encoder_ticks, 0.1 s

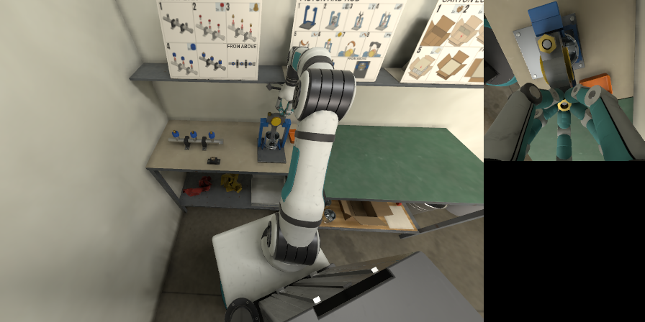R joints 28 30 75 0 75 63, 601 -283 264, 0 0 -100, -1 -100 0, 15, tips 0 -15 146, 14 -4 147, 9 12 147, -10 13 147, -15 -5 147. Torso joints 613. Base. Camera 13 160 771, 57 -20 -80, -33 -94 0
2363,2389,2906,2047,2898,2762,15,0,-15,146,14,-4,147,9,12,147,-10,13,147,-15,-5,147,613,0,0,2048

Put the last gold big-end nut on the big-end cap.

2362,2389,2906,2047,2899,2702,16,0,-15,146,14,-4,146,9,13,146,-9,13,146,-15,-5,146,613,0,0,2048
